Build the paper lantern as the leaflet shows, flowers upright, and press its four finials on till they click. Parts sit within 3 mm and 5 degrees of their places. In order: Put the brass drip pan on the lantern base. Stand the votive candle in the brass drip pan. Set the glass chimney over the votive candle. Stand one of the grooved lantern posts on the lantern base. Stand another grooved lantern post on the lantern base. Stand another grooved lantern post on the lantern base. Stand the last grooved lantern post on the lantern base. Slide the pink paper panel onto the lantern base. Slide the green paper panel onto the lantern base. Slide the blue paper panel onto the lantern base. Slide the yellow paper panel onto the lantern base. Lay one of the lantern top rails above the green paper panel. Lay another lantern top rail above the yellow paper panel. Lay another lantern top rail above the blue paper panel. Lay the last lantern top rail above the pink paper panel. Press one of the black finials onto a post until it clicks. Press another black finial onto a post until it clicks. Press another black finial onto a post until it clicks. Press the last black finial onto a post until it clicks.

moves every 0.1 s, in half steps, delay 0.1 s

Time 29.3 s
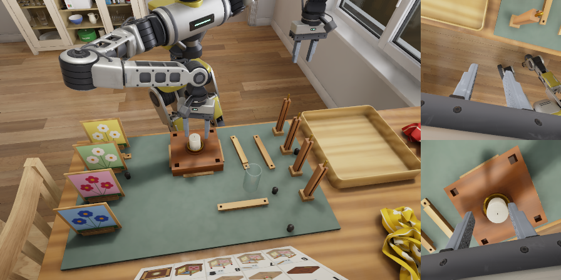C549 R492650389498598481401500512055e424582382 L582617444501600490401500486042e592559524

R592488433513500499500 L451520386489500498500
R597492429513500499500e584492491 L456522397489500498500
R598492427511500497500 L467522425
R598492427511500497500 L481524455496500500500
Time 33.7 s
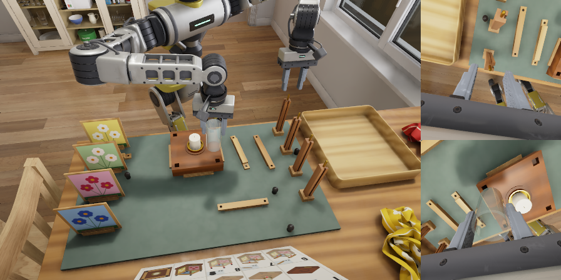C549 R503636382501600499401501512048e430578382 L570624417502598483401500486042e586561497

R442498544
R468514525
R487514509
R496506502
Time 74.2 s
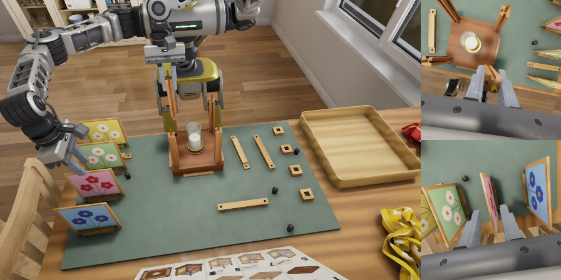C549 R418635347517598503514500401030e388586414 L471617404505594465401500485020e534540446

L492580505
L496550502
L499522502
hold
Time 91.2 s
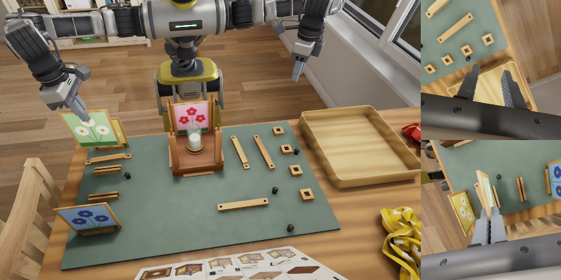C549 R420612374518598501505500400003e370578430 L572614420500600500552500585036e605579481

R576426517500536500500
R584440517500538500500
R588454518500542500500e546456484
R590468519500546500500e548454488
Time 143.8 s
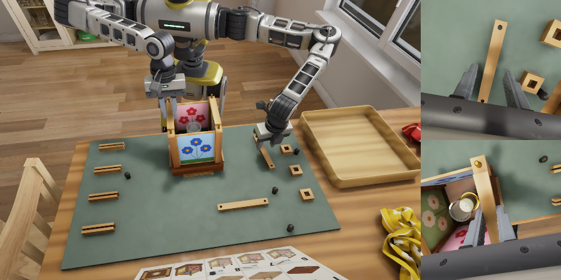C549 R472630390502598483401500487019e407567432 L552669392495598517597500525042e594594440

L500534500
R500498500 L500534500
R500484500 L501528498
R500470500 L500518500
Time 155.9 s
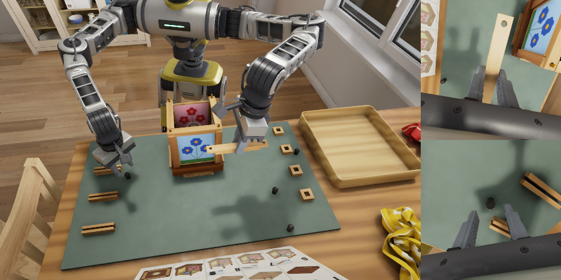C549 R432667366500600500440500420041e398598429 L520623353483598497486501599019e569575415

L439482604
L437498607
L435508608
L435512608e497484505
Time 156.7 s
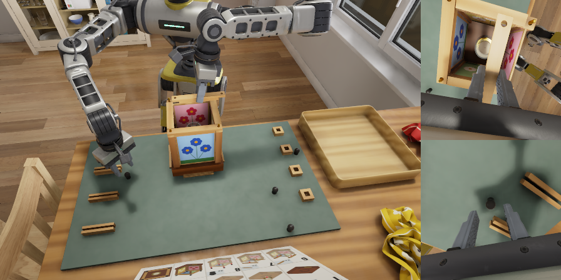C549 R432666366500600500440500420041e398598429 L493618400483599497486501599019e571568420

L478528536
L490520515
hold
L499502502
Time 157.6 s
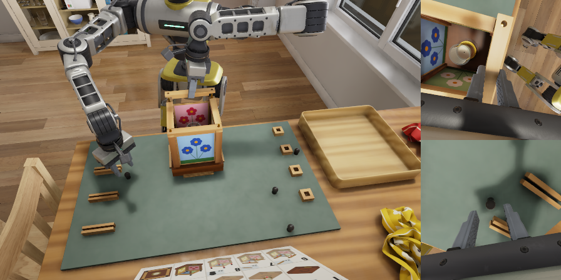C549 R432666366500600500440500420041e398598429 L487623409483598498486500599019e568567418

L500508500
L498508499
L498508499499500502500
L499508502500500504500
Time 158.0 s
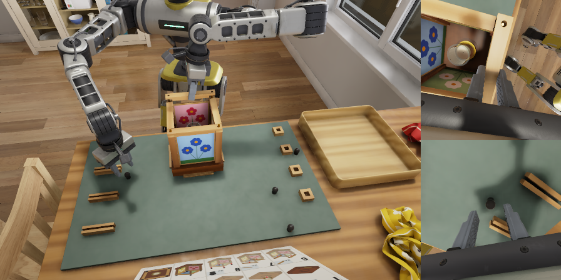C549 R432666366500600500440500420041e398598429 L487625409483598498486500599019e568568418

L499508502499500509500
L500510500e510504506
L500510500
L500506500
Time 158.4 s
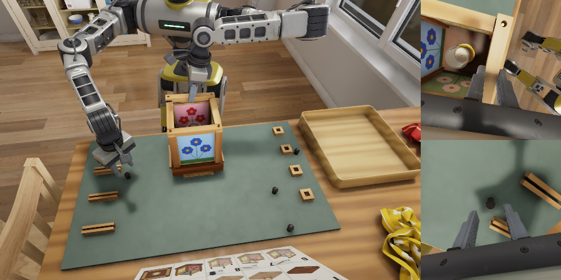C549 R432667366500600500440500420041e398598429 L487627409478598497486500599019e570570418

L503502499
L504502500
L502504501500500496500
L498506499500500493500
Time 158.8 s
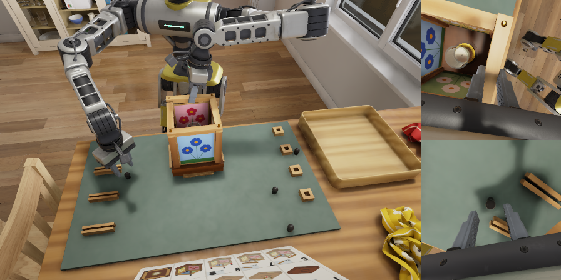C549 R432666366500600500440500420041e398598429 L487628409478598497486500599019e571570419

R500500500 L497506498500500493500
L498506499
L501506498
hold
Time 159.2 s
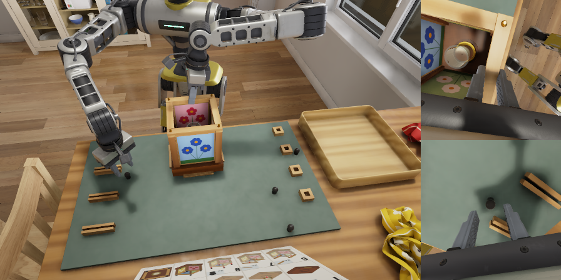C549 R432666366500600500440500420041e398598429 L487629409483598497486500599019e568569417

L500502500
hold
hold
R500514500 L500502500500500500517
R500528500
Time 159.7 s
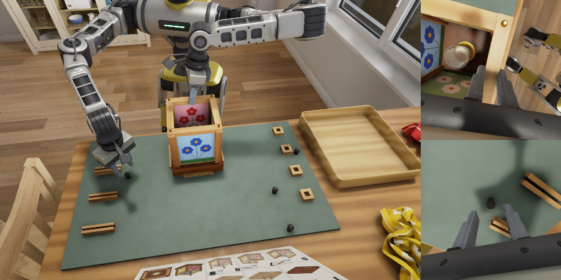C549 R432667366500600500440500420041e398598429 L487630409483598497486500599019e568569417

R500538500 L500502500
R500538500 L500498500
R500530500 L500484500
R500520500 L500468500
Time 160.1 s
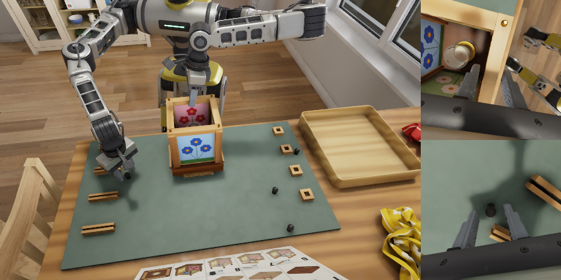C549 R432674367500600500440500420041e399602428 L487629409483598497486500599036e568569417

R500510500 L500460500
L500460500
L500476500
hold
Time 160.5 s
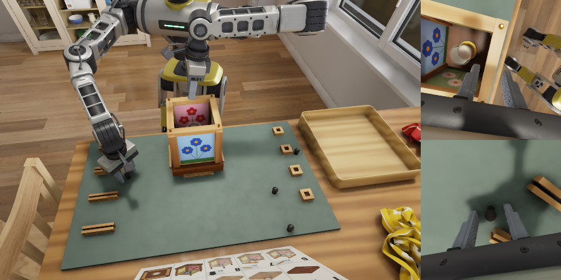C549 R432676366500600500440500420041e399604428 L487621409482598497486501599036e568567418

L500500500
R500500500500500500460
hold
hold
hold
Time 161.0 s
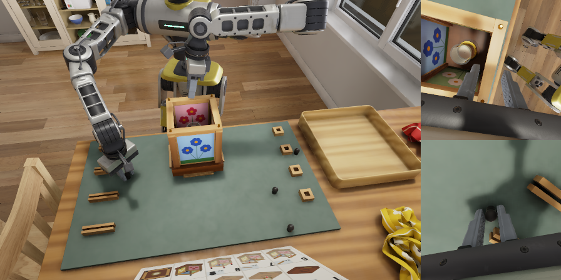C549 R432676367500600500440500420017e399604428 L487621409483598497486500599036e568566419

hold
hold
R500480500 L508488491500494500505
R502454501 L519478477502486501500
R507420507 L535482456501474503500
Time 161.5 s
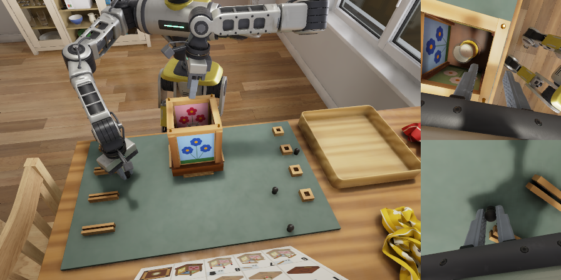C549 R432673366500600500440500420017e399603429 L488620408483598497483500599041e569566419

R515400517 L549494437498464503500e536510522
R532392532 L559500426498458503500
R546398548 L563500422498454503500
R558410562e492440509 L565502420498454503500
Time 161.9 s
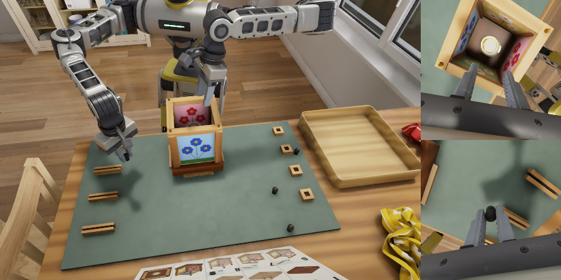C549 R437652372500600499440500420017e395592430 L499618394482598491457500590041e576569423

R565418569 L563502422498454503500
R567424573 L563502422496454502500
R569426574 L562502421496454502500
R571426575 L562502421496454502500
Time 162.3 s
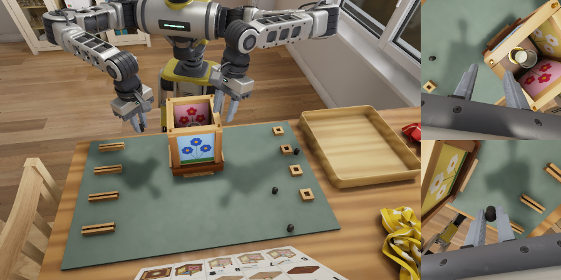C549 R449636385500600499440499420017e394580432 L511618379483597485432500573041e581573426

R571426575 L563502422496454502500e502502501
R565434569 L565500423494454501500e498498499
R557446560 L565500420494454501500e493498493
R540474542 L563504422494454501500e489498488
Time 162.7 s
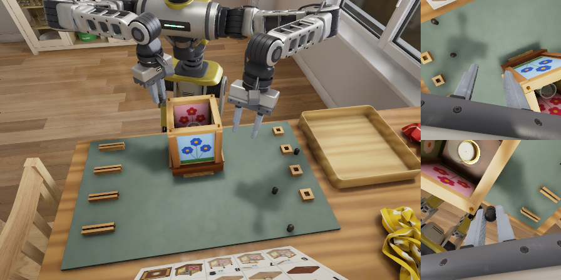C549 R465619402500600500440500420017e399570433 L527619360489596476409500541041e581574426

R524500525 L563506422494454501500
R511508512 L563510422496456500500
L563520422496456500500
L561532425494456498500
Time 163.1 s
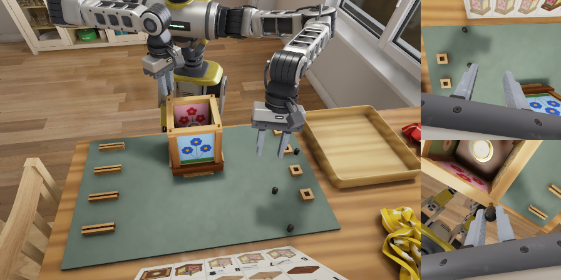C549 R470618407500600500440500420017e402567433 L541621343497596471400500508041e578574423

L559544429494458498500
L556562434496462500500
L550578439496464500500
L541594450497470498500
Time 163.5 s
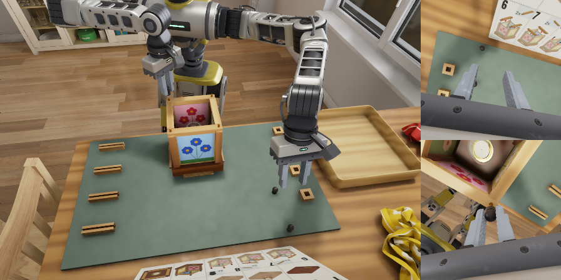C549 R470618407500600500440500420017e402567433 L554632328507595469402500478041e571578416

L532606461497478498500
L520614472497484498500
L511612483497490501500
L504588490497496501500
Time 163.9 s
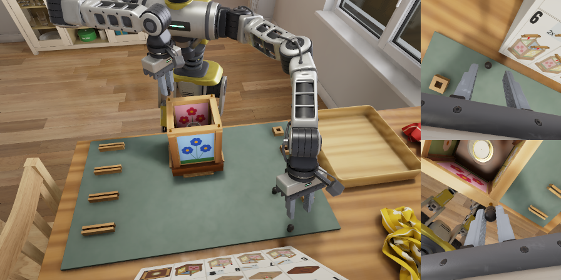C549 R470618407500600500440500420017e402567433 L561655321513594469407501462041e563589409

L500560496
L498530499500500500500
hold
hold
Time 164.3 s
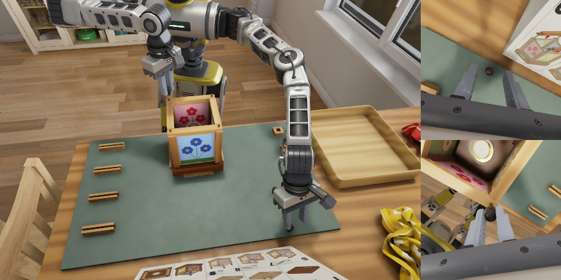C549 R470618407500600500440500420017e402567433 L561666320513594469408500461041e560597407

hold
hold
R500504500
R500510500
R500512500
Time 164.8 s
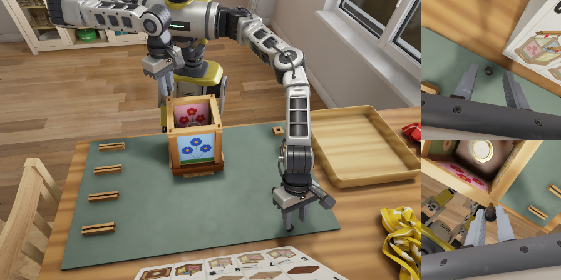C549 R470619407500600500440500420017e402568433 L561665320513594469408500461041e560597407

R500512500
R500510500
R500510500
R500512500
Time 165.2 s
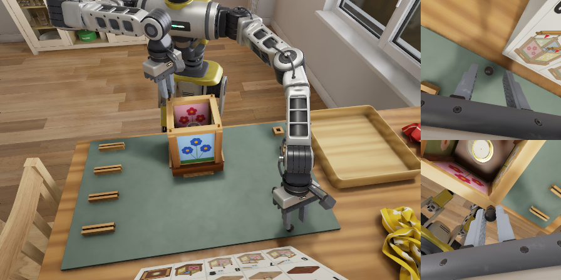C549 R470621407500600500440500420017e402569432 L561665320513594469408500461041e560597407

R500510500
R500506500
hold
hold
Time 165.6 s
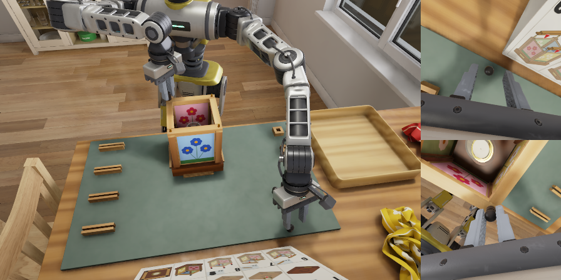C549 R470623407500600500440500420017e402570432 L561665320513594469408500461041e560597407

hold
R500504500
R500508500
R500514500
R500516500
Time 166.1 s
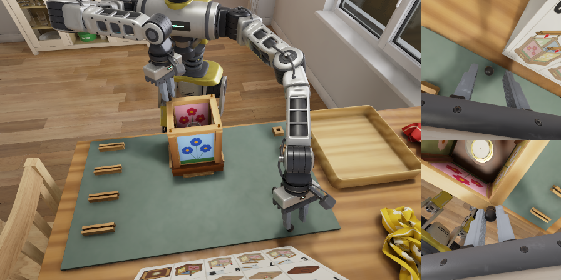C549 R470624407500600500440500420017e402570432 L561665320513594469408500461041e560597407

R500520500
R500524500500500500500
R500524500 L501502498
R498522499
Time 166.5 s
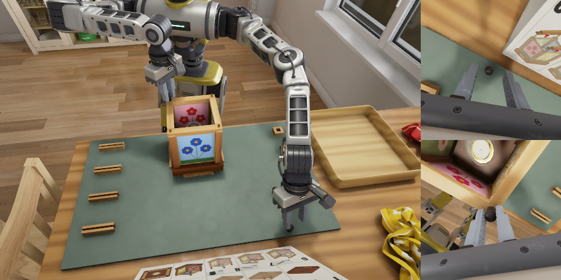C549 R470625407501600499440500420018e401570432 L561665320513594469408500461041e560597407

R498514499
R498508499
hold
hold
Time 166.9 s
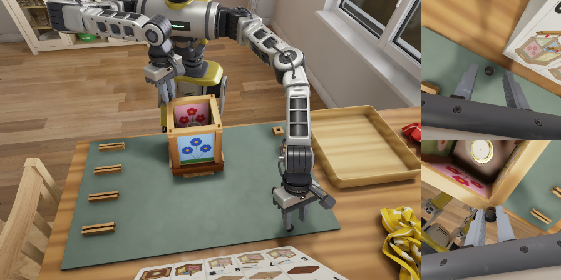C549 R470625407501600499440500420017e401571432 L561666320513594469408500461041e560597407

R500500500500500500500
hold
hold
L500500500
R500500500500500500517 L500502500
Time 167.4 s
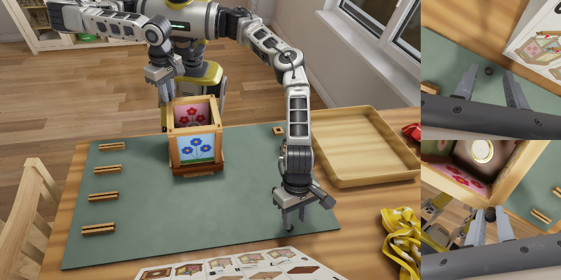C549 R470625407501600499440500420017e401571432 L561665320513594469408500461041e560597407

R500504500 L500512500
R500506500 L498526499
R500504500501500503500 L498538499
L500542500
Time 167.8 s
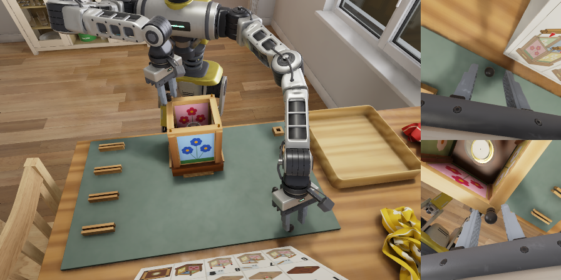C549 R470626407501600500440500420034e401571432 L561669320513594469408500461041e559598407

R500484500500500500500 L500536500
R500464500 L500524500
R500452500 L500510500
R500452500 L500504500
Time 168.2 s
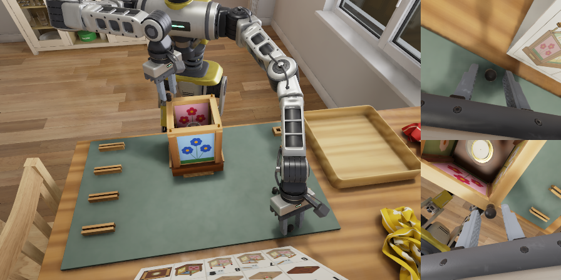C549 R470621407500600500440500420034e402569432 L561676320513594469408500461041e556603406

R500466500
hold
hold
L500500500498500499460
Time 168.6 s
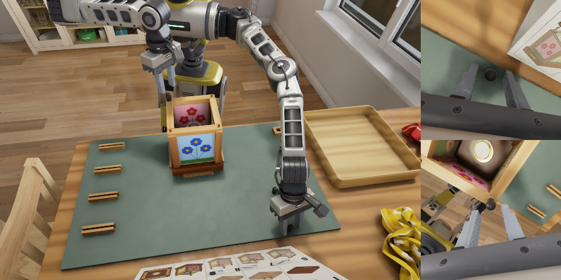C549 R470615407500600500440500420034e402566433 L561676320513594469408500461041e556603406

hold
hold
hold
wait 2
R486488503 L500480500
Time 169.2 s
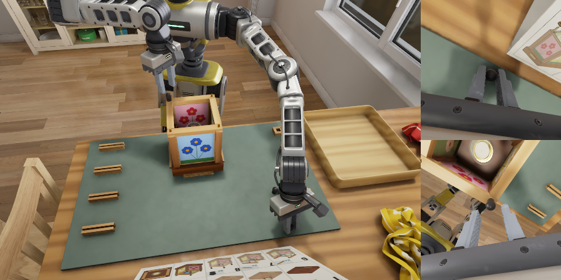C549 R470615407500600500440500420034e402566433 L561676320514594468408500461017e557603406

R470478507 L496460502
R437480514 L476442516500496500500
R408490522 L450436530
R390496525 L428436542502494501500
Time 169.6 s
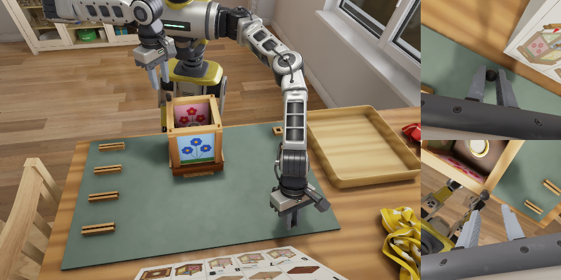C549 R463612408500600500440500420034e396565436 L559669321514594468408500460017e561597407

R384498526 L415442553502492501500
R384500526 L411444555501492498500
R383500528e413516570 L408444556501492498500
R383500528 L407444555502492501500
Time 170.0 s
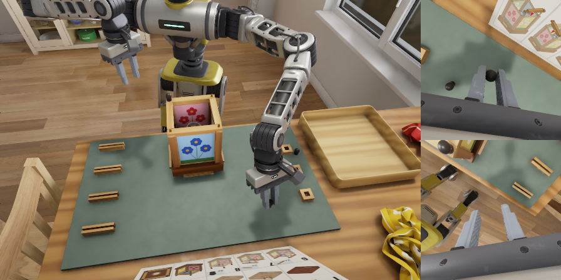C549 R438611414501600499440500420034e375569447 L542655331515594469410500456017e566586411

R383498528 L405444556502492501500e478456498
R384500526 L405444556502492501500
R384500526 L408444556502492501500
R384500526 L408444556502492501500
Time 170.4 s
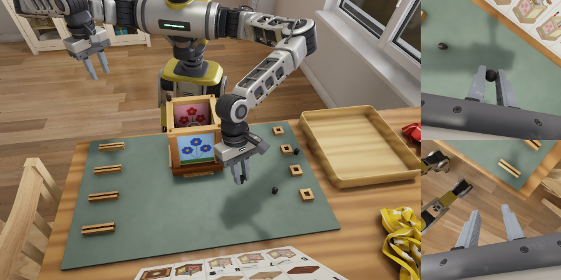C549 R413611420501600499440500420034e358574464 L522643343517594470413500451017e562577411

R384498526 L407444555501492498500
R387500526 L407444555501492498500
R396504522501500503500 L408444556500492500500e441460496
R426512517 L408444556500492500500e436458500
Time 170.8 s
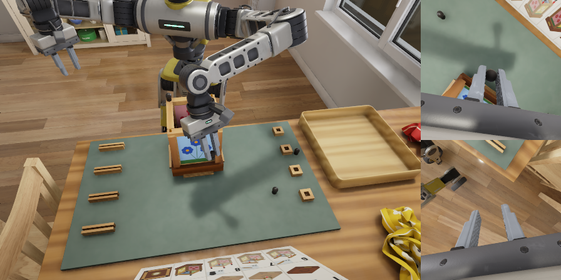C549 R388611425501600499440500420034e349581482 L502631355519594471416500445017e552569409

R456518510 L409446554500492500500e432462502
R479514503 L417452549502492501500
L427462544502494501500
L448484531500496500500
